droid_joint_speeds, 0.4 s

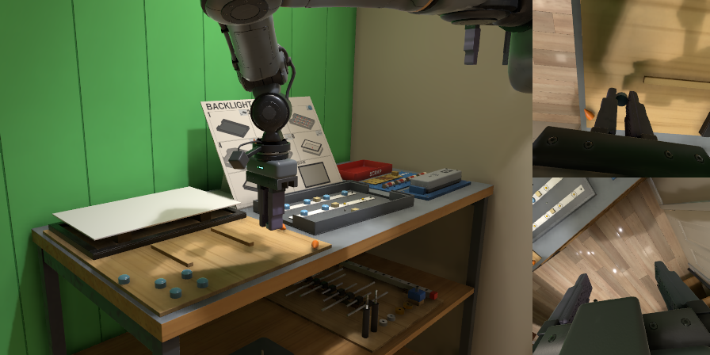R joints 149 19 -114 128 -52 43 -159, 318 -54 369, 0 0 -100, 0 -100 0, 94. L joints 89 95 -113 123 -69 -13 46, 276 465 65, 0 0 -100, 94 35 0, 17. Torso joints 603. Base. Camera -516 736 342, 93 -31 -22, -31 -95 0

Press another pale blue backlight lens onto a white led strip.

[0.00, 0.00, 0.00, 0.00, 0.00, 0.00, 0.00, 0.00, -0.06, -0.77, 0.10, -0.10, -0.04, 0.03, 0.68, 1.00, 0.000, 0.000, 0.000, 0.000]
